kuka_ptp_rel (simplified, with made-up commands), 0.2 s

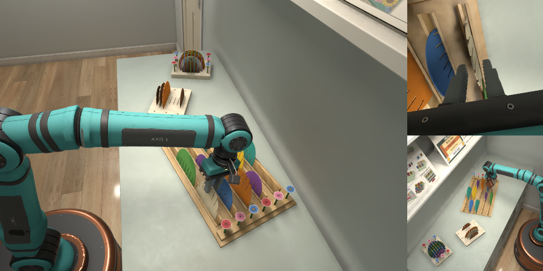R joints -5 11 90 -5 93 -109, 712 33 101, -23 -11 -97, -88 -40 25, 24. Base. Camera 636 -415 792, 7 70 -71, 100 -8 2

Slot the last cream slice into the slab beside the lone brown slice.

PTP_REL {A1 -0.01, A2 -0.01, A3 0.13, A4 0.00, A5 -0.11, A6 0.02}
